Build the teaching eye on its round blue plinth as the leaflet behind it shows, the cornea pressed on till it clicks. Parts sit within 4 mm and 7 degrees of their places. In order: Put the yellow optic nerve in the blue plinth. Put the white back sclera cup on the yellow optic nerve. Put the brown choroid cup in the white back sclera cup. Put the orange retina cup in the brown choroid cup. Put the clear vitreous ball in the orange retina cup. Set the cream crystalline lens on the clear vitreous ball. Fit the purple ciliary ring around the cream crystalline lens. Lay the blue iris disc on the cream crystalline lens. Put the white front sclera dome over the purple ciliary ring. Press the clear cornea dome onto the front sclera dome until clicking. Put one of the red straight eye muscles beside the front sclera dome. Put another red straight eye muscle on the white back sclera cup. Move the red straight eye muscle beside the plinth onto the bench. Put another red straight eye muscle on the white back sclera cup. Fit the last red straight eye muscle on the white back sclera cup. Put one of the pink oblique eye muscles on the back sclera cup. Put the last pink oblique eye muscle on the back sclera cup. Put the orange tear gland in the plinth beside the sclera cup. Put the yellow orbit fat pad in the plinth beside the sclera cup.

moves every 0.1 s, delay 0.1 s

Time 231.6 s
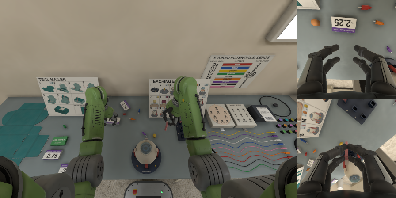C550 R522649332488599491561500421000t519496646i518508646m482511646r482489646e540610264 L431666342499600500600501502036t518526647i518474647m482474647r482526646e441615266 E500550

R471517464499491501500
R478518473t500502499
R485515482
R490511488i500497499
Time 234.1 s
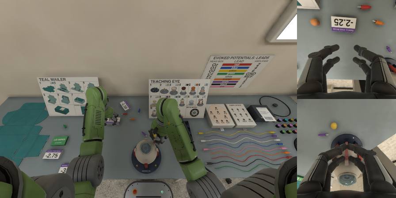C550 R506661314488599488571500430000t519495646i518508646m482511646r482489646e540620252 L432666342500600500600500502036t518526647i518474647m482474647r482526646e441616266 E500550

R500500499
R500500499
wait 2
R500501499
R500503499
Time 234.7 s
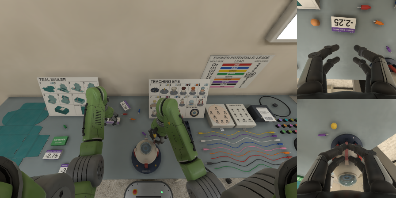C550 R506662314488599488571500430000t519495646i518508646m482511646r482489646e540620252 L432666342500600500600500502036t518526647i518474647m482474647r482526646e441616266 E500550

R500505499
R500505500t500503499
R501503499
hold
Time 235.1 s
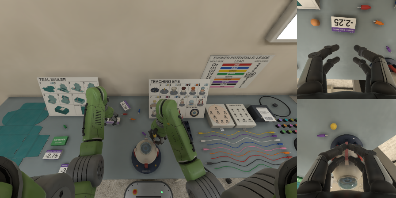C550 R506664314488599488571500430000t519495646i518508646m482511646r482489646e540621252 L432666342500600500600500502036t518526647i518474647m482474647r482526646e441616266 E500550

R500500499
hold
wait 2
R500506499e501500498
R500512499e501501497
